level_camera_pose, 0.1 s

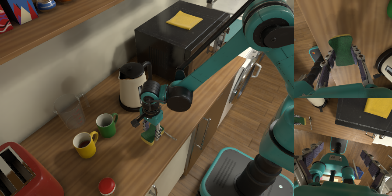R 265 361 843, 0 100 0, 62 0 78, 116. L -11 774 503, -1 100 0, -78 0 62, 45. Camera 846, -3 74 68, 100 4 0
R566590461500600500562500578116 L497693376499600500422500562045

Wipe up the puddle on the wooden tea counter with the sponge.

L509693388500600500422500563042
